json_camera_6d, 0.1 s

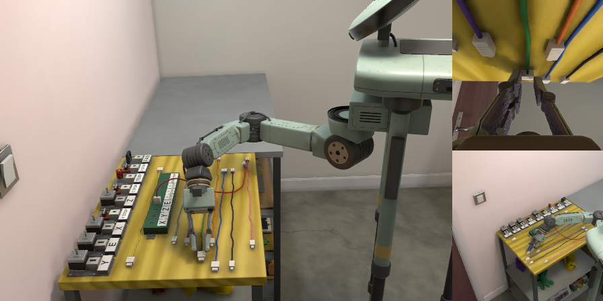R -66 247 1195, 6 93 -36, 100 -6 0, 19. Base. Camera 754, -5 -91 -42
{"arm": {"position": [-0.066, 0.247, 1.195], "rotation": [0.020, 0.364, 0.931, 0.998, -0.059, 0.002], "gripper": 0.019}, "base": [0.000, 0.000, 0.000]}

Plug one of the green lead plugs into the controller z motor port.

{"arm": {"position": [-0.068, 0.232, 1.184], "rotation": [0.012, 0.205, 0.979, 0.999, -0.055, -0.001], "gripper": 0.000}, "base": [0.000, 0.000, 0.000]}
